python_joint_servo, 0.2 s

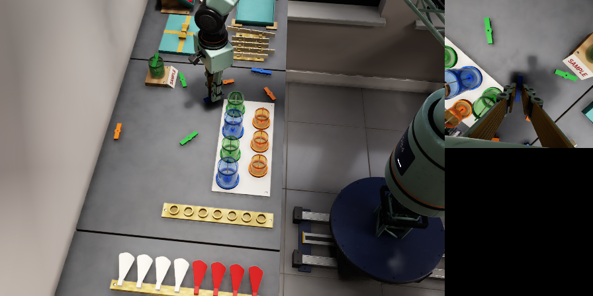R joints 12 47 106 0 28 -47, 776 -157 865, 0 0 -100, 57 -82 0, 17. Torso joints 159. Base. Camera 650 799 1979, 5 -55 -84, -99 -10 0
arm.servo_j([0.209, 0.816, 1.844, 0.004, 0.480, -0.817])
arm.gripper.move(0.017)
torso.move(0.159)
base.move(0.000, 0.000, 0.000)

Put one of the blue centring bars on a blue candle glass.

arm.servo_j([0.190, 0.756, 1.852, 0.002, 0.535, -0.843])
arm.gripper.move(0.012)
